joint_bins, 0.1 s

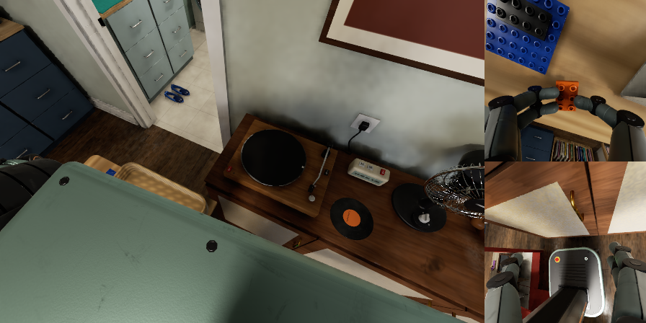R joints -42 2 81 69 -22 36, 169 -175 741, 48 34 -81, 0 -92 -39, 126, tips 0 -75 146, 12 74 147, -12 74 147. L joints -42 65 54 98 -39 -34, 128 740 873, 3 8 -100, -97 -23 -4, 19, tips 0 20 129, 12 -16 130, -12 -16 130. Torso joints 902. Base. Camera 109 26 1645, 44 17 -88, 37 -93 0

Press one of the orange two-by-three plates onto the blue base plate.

128 128 128 128 128 128 255 128 128 128 128 128 128 128 128 128 131 130 134 123 125 120 9 128 128 128 128 128 128 128 128 128 128 128 128 128
